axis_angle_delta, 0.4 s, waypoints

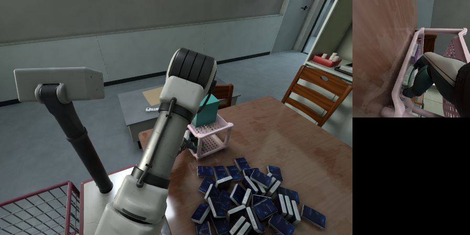R 690 316 775, 80 -18 -58, 22 98 0, 38, tips 15 11 125, 15 84 125, 6 44 70, -10 41 63. Camera 366 -182 1451, 29 71 -65, 92 -39 -1

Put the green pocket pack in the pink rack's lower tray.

position: 0.3 0.0 -0.7; rotation: 0.13 0.33 0.94 1.8; gripper: 3.6; thumb: 0.0 0.1 0.0; index: 0.0 -0.2 0.0; middle: 0.0 0.0 0.2; ring: 0.0 -0.1 0.1
